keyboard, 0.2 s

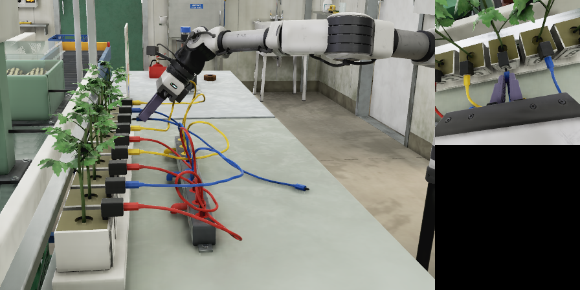R -172 310 1276, -63 77 -9, -13 0 99, 10. Base. Camera 432, 0 29 96, 100 -2 0

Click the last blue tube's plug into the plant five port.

> a5 f1 s1 x10
